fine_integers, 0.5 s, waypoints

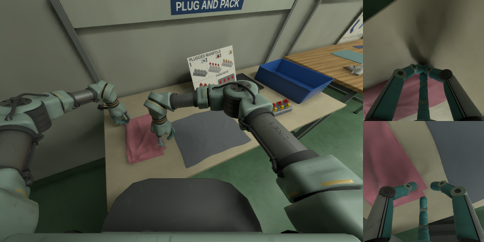R 467 93 54, 0 0 -100, -58 -81 0, 34, tips 0 -25 147, 22 13 146, -22 12 147. L 621 349 23, 11 -1 -99, 90 43 9, 0, tips 0 5 147, 6 -4 146, -11 -6 147. Base. Head 0 48. Camera 106 2 602, 66 0 -75, 0 -100 0
46663,9262,5446,29858,-9634,7,3397,0,-2467,14653,2179,1276,14613,-2177,1237,14681,62057,34856,2252,16231,25748,767,6,0,467,14710,577,-409,14613,-1076,-605,14715,0,0,0,7,8384

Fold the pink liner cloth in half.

47089,9074,3198,29605,-10576,-37,3411,0,-2464,14658,2187,1291,14612,-2187,1235,14688,62069,34846,2236,16233,25751,764,519,0,-1002,13833,-1016,567,13501,878,532,13519,0,4,-3,0,8384
